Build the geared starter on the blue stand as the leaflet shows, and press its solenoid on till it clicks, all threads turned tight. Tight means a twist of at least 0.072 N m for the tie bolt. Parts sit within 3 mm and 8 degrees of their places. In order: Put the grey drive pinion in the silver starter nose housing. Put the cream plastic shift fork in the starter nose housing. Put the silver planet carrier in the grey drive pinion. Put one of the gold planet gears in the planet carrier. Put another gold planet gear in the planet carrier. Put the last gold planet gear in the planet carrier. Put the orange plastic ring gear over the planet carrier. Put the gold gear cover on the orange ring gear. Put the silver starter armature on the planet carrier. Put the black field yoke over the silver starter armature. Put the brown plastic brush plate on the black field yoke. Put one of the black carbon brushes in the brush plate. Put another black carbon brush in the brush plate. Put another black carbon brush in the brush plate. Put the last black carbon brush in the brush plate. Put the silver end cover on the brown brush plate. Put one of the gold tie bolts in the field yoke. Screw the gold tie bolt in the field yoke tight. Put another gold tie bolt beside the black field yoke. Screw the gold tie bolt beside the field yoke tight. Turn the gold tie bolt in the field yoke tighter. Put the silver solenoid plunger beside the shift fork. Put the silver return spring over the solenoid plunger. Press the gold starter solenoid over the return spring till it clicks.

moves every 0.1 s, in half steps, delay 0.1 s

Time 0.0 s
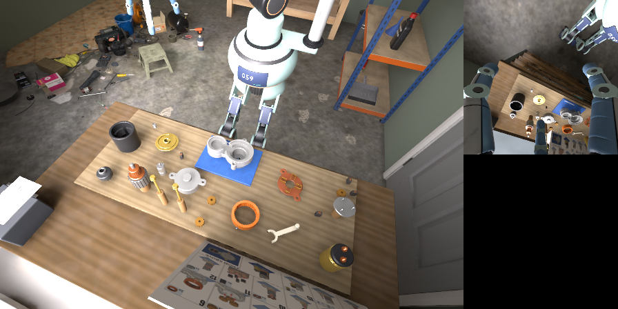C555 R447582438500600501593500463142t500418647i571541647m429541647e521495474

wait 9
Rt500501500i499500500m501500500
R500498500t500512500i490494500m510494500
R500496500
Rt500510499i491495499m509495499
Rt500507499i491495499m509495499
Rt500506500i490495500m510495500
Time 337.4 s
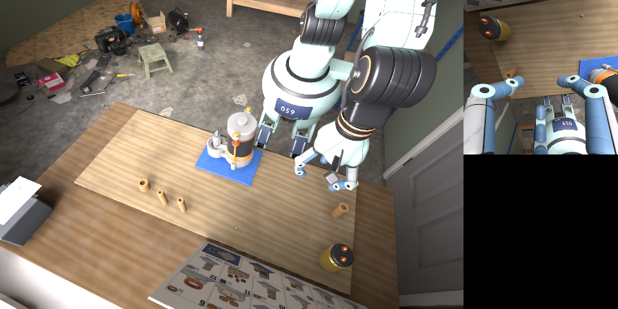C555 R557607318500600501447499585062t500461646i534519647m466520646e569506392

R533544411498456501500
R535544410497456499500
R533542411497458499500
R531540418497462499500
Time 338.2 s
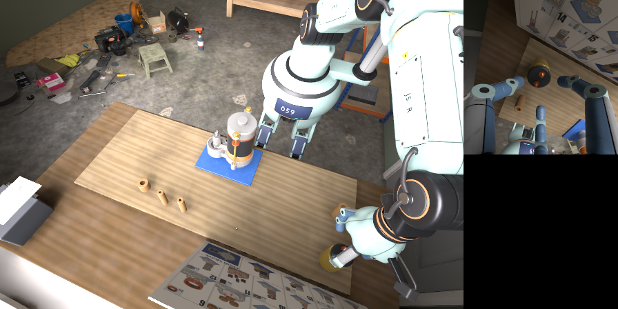C555 R571625282500600501408500539063t500461646i534520647m466520646e573534363

hold
hold
hold
hold
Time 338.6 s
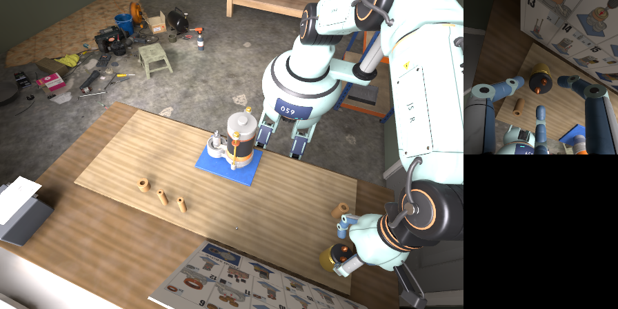C555 R572626280500600500406500535063t500461646i534520647m466520646e574536362

hold
hold
R499514503
R500530506
R500538506
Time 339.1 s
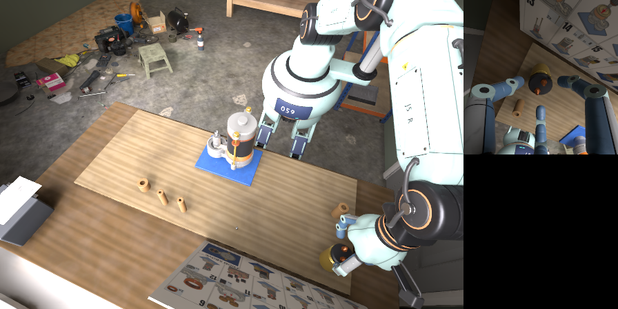C555 R572628280500600500406500535063t500461646i534520647m466520646e574536362

R501540502
R500536500
R500530500
R500516500
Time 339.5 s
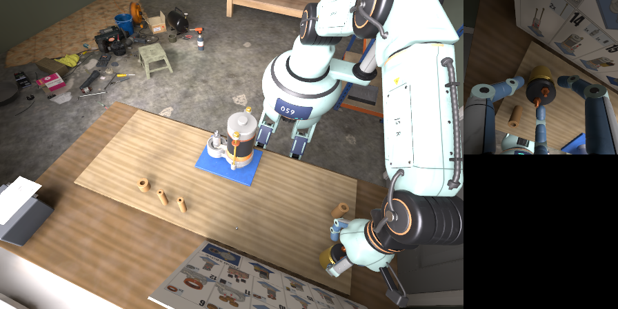C555 R572636280500600500406500535063t500461646i534520647m466520646e574539360

hold
hold
Rt500505500i496498500m504498500
hold
Ri496498500
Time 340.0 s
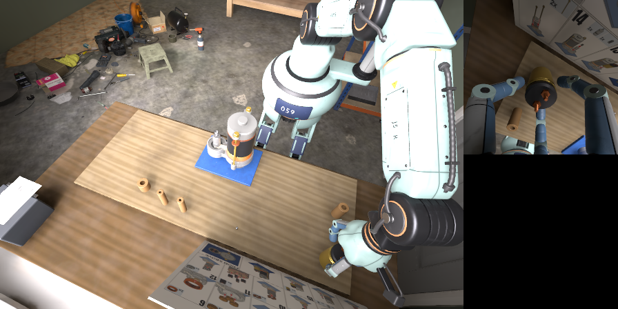C555 R572637280500600500406500535061t500462646i534519647m466520646e574540360

Rt500505500i496498500m504498500
Ri496498500m504498500
Rt500504500i496497500
Rt500499500i500499500m503498500
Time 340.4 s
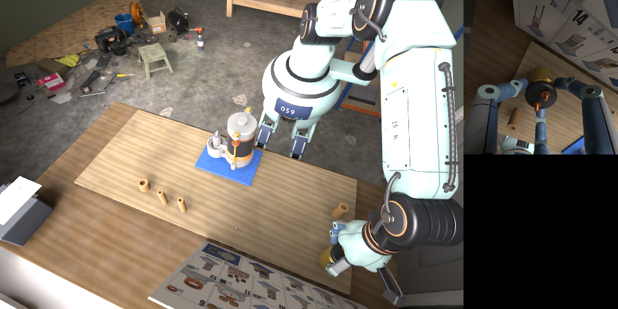C555 R572637280500600500406500535050t500468647i529517647m471517646e574540360

Rt500505499i494496498m505497499
Rt500516494i480489491m518489492
Rt500526489i469482483m529483484
Rt500528487i466481480m532481481
hold
Ri467480481
Ri468480481
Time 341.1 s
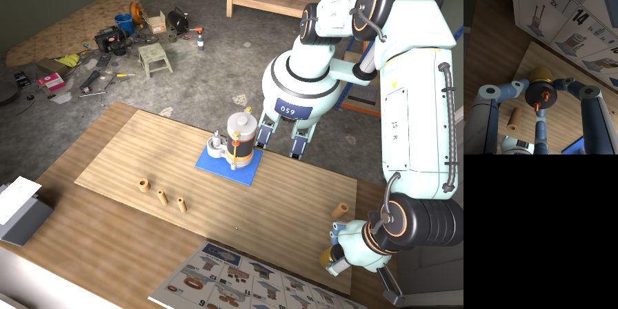C555 R572637280500600500406500535044t500470646i526516646m474515645e574540360

hold
hold
hold
R498498501
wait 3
R500478500
R498456501
R498428501500498500500i468479481m532483482
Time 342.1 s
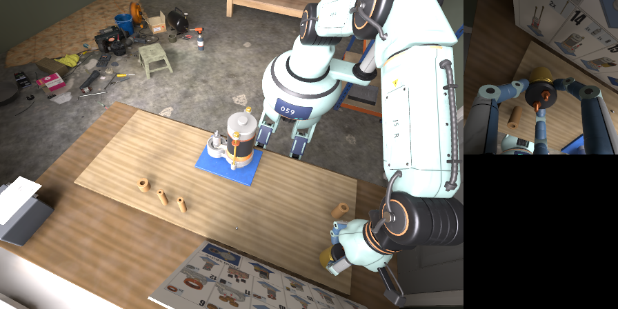C555 R572634280500600500406500535044t500470646i526516646m474515645e573539360

R494410507500492500500
R479402522500474500500
R461410542500454500500
R447422556500438500500
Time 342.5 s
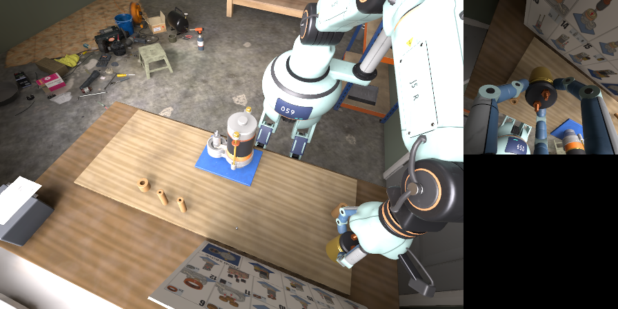C555 R569616284500600500402500522044t500470646i527515646m475516645e573531366

R440436565500428500500
R434448570501420502500
R433454573501418502500
R433456573501416502500i467479480m530481482
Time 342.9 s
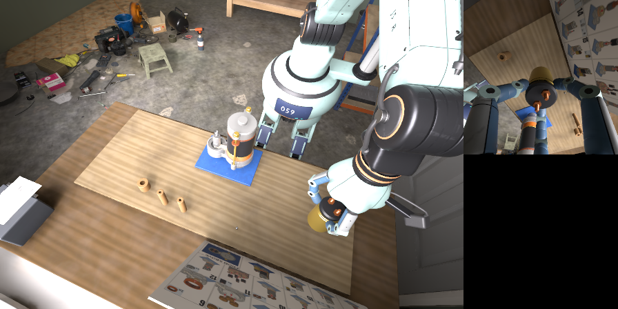C555 R555604298500600499406500467044t500470646i527515646m475516645e568517379

R431458574501414502500
R430460576503414501500
R430458576503416501500
R429458574501416502500
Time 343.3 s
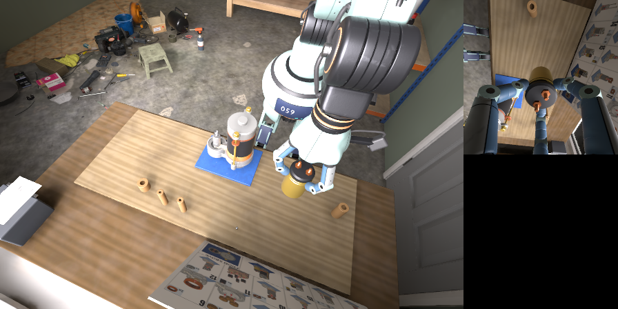C555 R542596312500600499438500422044t500470646i527515646m474515645e564507392

R429458574501414502500
R429458574503414501500
R431460574503416501500
R431460574501416502500
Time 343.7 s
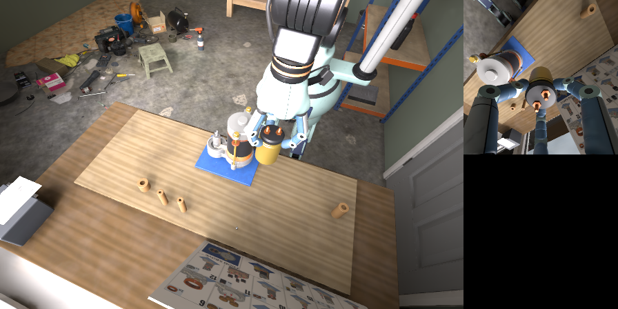C555 R525587331500600500505500400044t500470646i527515646m474515645e562501404

R429460574501414502500
R428462577501414502500
R428468577501414502500
R428480577501412502500
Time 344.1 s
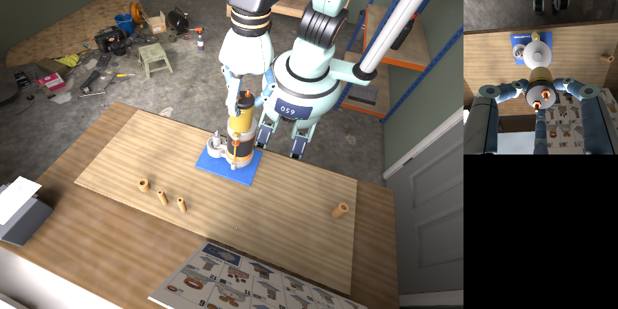C555 R510579347500600499564499423044t500470646i527515646m474515645e562497413

R431500574501414502500
R448540554503438503500
R471578529503466503500
R487592512501486502500
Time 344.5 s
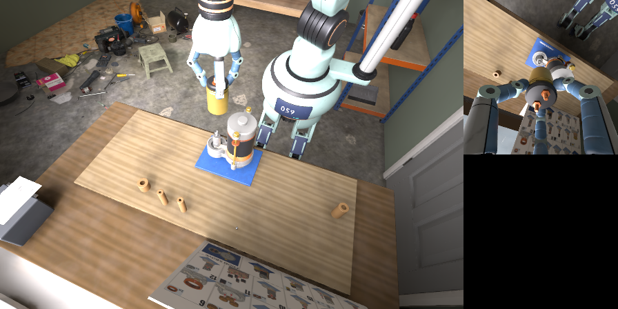C555 R498581360501600499593499463044t500470646i527515646m474515645e560497416

R497584503
R503562501
R502540499
R500516500
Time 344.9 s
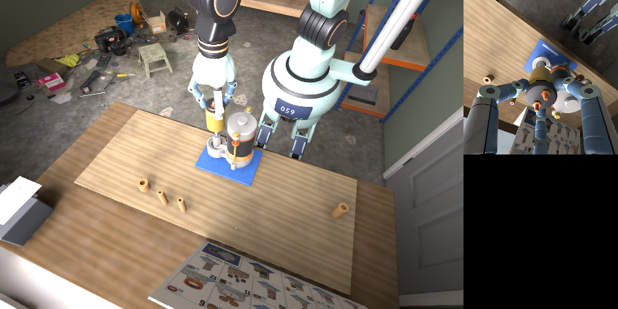C555 R497600361500600500595500469044t500470646i527515646m474515645e556499412

R500502500500500500500
hold
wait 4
R502512504500502500500
R500528504502504499500
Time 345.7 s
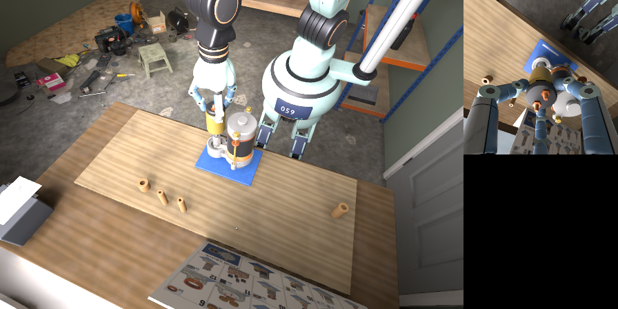C555 R497602361500600500595500469044t500470646i527515646m474515645e555500411

R500534504
R501528502
R502514499
hold
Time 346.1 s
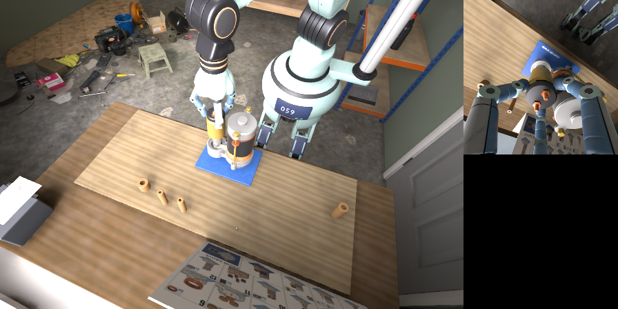C555 R497609362501600501595500467044t500470646i527515646m474515645e553501409

hold
R501496502
Ri467481481m531482482
R500502500
R500506500
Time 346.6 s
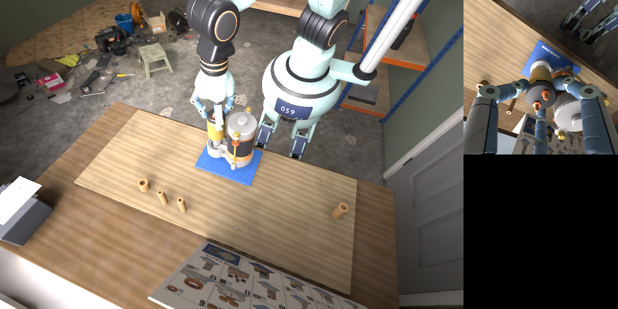C555 R497610362500600501595500467044t500470646i527516646m474515645e552501409

R500508500
R500508500
R501508502
R501508502
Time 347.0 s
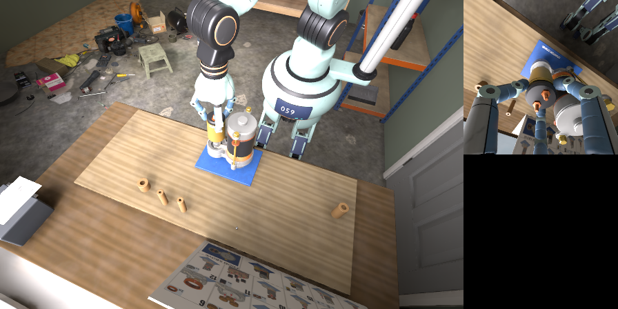C555 R497612361500600501595500467044t500470646i527516646m474515645e552502408

R500508500
R500508500
R500506500
R500506500
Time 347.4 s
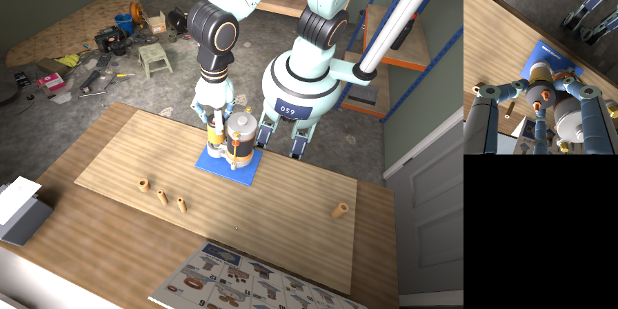C555 R497614362501600501595500467044t500470646i527516646m474515645e551502407

R500508500
R501508502
R501508502
R500508500
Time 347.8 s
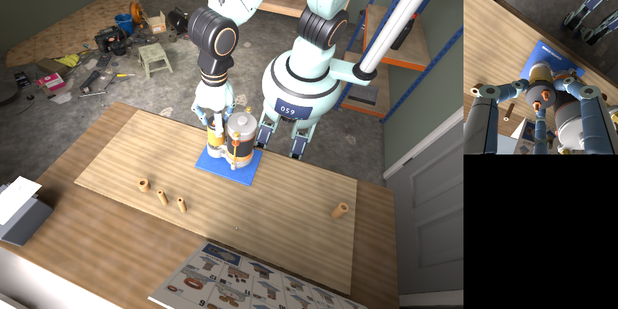C555 R497617362501600501595500467044t500470646i527516646m474515645e550503407

R500508500
R502508499
R503506501
R501506502
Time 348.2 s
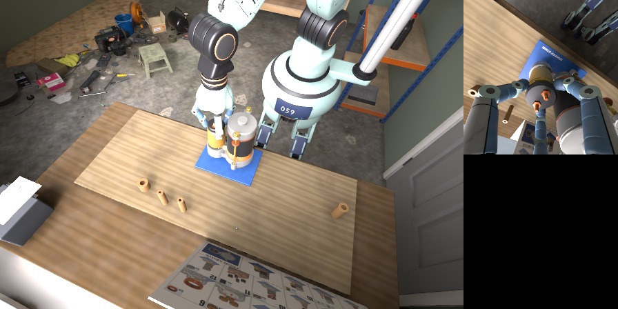C555 R497619361501600501595500467044t500470646i527516646m474515645e549504406

hold
hold
hold
R500502500
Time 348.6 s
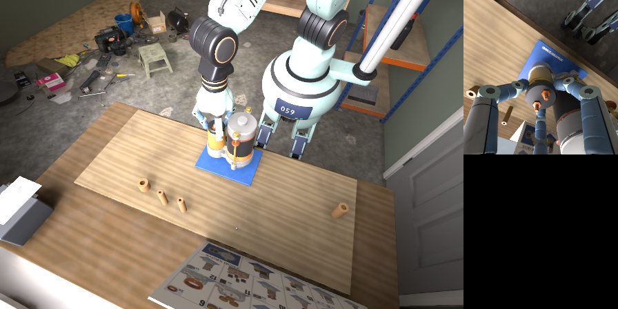C555 R497621362501600501595500467044t500470646i527516646m474515645e548504405

R500508500
R501512502
R501516502
R499520503
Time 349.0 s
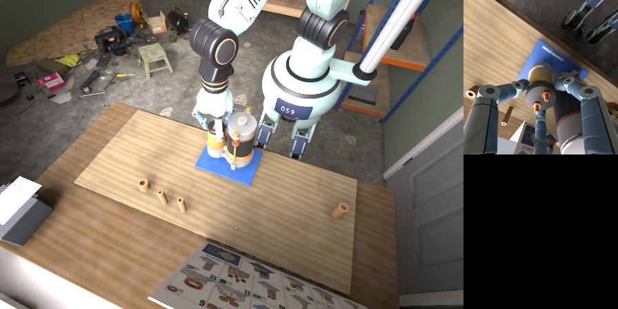C555 R497621361500600500595500467044t500470646i526516646m474515645e548504405

R501524502
hold
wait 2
R500512504
R500504504
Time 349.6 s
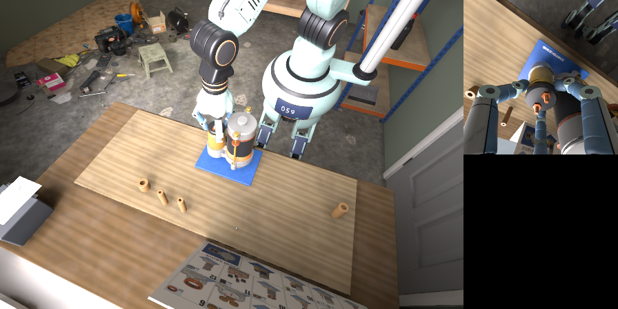C555 R497622361500600500595500468044t500471645i526517645m474516645e548505405

R502498504500502500500
R502492504
R500492504
hold
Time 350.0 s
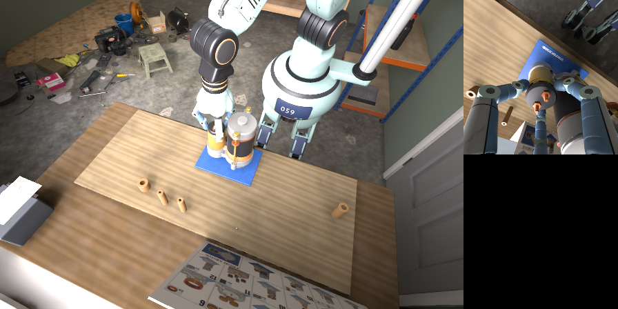C555 R497621361500600500594500467044t500471645i526517646m474516646e548504405

hold
R501496502500500500500
hold
hold
hold
R501496502
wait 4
R501500502t500515495i481488492m519489492
Rt500501500i498499500m502499500
Rt500498500i501501500m499501500
Rt500496500i503502500m497502500
R500500500
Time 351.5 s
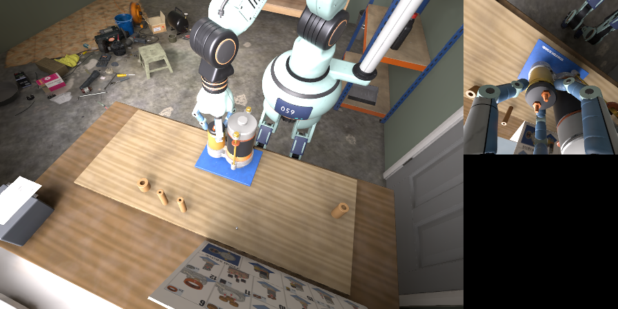C555 R497621361500600500595500467048t500469646i527517647m472517646e548504405

Ri502501500
hold
Rt500499500i502500500m499501500
R500490500t500498500m498501500
R499470503i502500500
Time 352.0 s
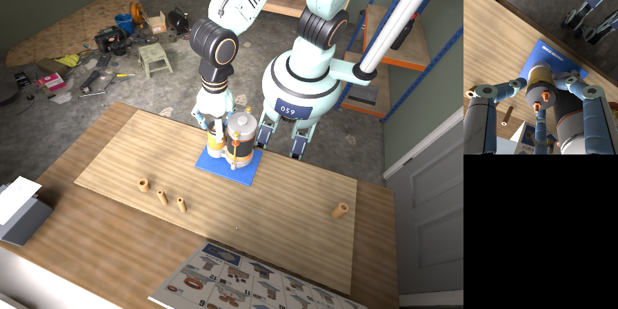C555 R497621361500600500594500467054t500466646i530519646m470518646e548504405

R499456503
R501456502
R500468500
R499484498t500499500
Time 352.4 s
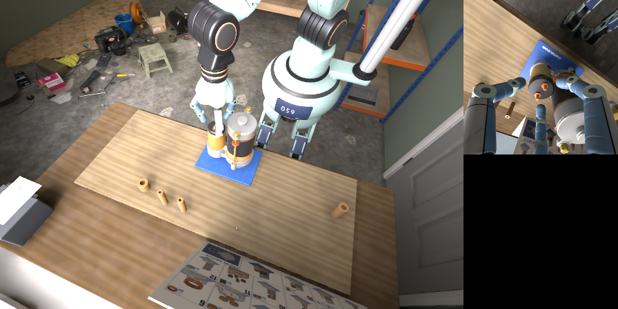C555 R497613362500600500594500467057t500464646i532519646m468519646e551502408

hold
R500500500
hold
hold
hold
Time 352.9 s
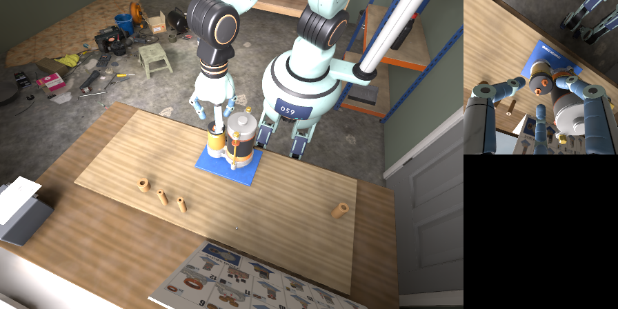C555 R497611362500600500594500467058t500463646i532519646m468519646e552502409

hold
R500502500
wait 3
R492486507
R483466518
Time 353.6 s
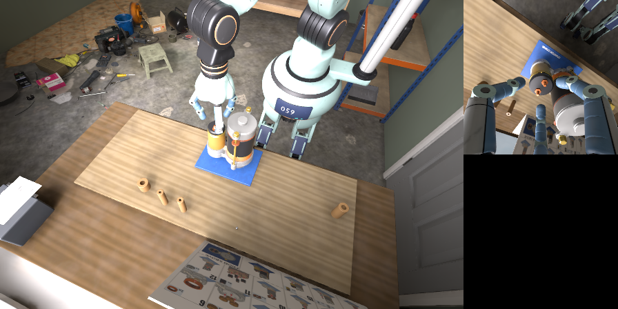C555 R497612362500600500594500467058t500463646i532519646m468519646e552502409

R471446529
R461430537
R457420542
R454416545
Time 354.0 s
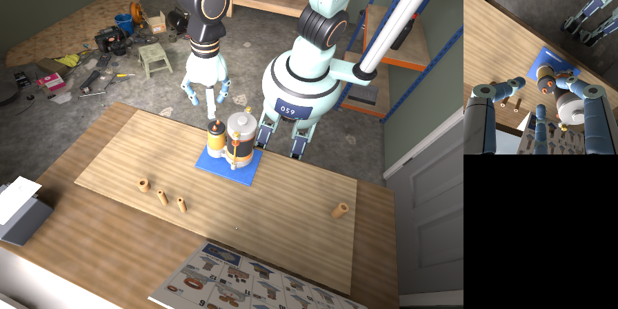C555 R491601368500600500594500467058t500463646i532519646m468519646e554499413

R457422543
R461430537
R472450527
R481468516501500502500
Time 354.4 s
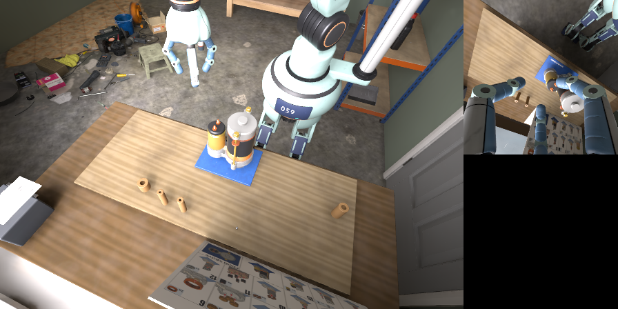C555 R482583377500600500594500467058t500463646i532519646m468519646e555498417

R490486508
hold
R500500500
hold
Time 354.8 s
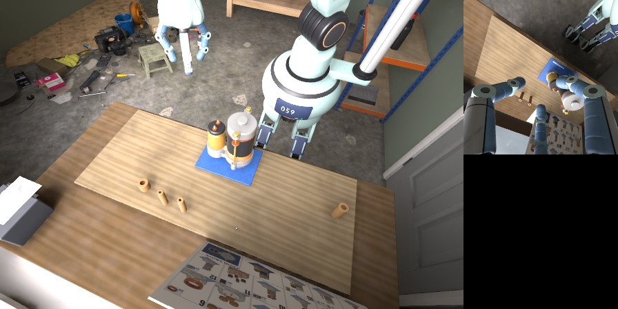C555 R479579379500600500594500467058t500463646i532519646m468519646e554498418

hold
hold
hold
hold
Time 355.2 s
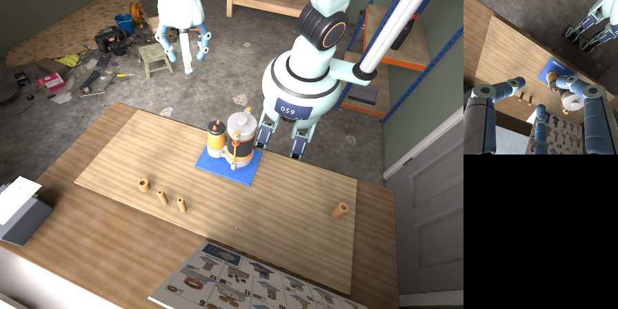C555 R479579379500600500594500467058t500463646i532519646m468519646e555498418

hold
hold
hold
hold
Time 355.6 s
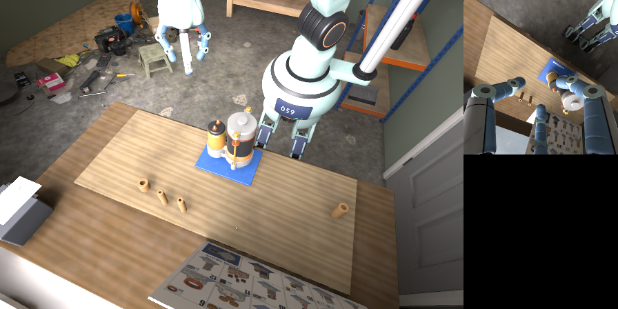C555 R479579379500600500594500467058t500463646i532519646m468519646e555498418

done
